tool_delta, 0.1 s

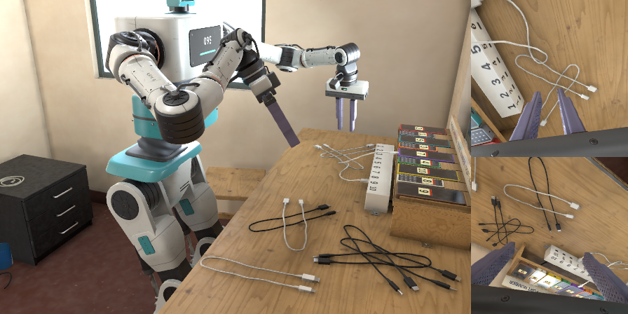R 137 333 987, 52 85 -6, -2 8 100, 128. L 383 427 1352, 14 97 20, -85 1 52, 30. Base. Camera 557, 0 37 93, 100 0 0

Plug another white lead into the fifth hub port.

R500500500 L476541515490503461500 B500500500
